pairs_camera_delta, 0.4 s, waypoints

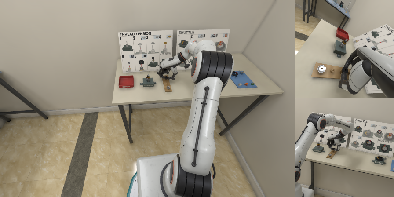R 141 -152 930, 0 64 77, -95 -24 20, 9, tips 24 44 154, 25 85 156, 9 64 89, -14 60 80, -31 59 72. Camera 642, 0 -64 -77

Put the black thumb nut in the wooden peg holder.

position x=+0 y=+3 z=+2 grip=-9 thumb thumb_x=+1 thumb_y=+8 thumb_z=-3 index index_x=+1 index_y=-7 index_z=-3 middle middle_x=+0 middle_y=+0 middle_z=+1 ring ring_x=+0 ring_y=+0 ring_z=+0 little little_x=+1 little_y=+0 little_z=+0
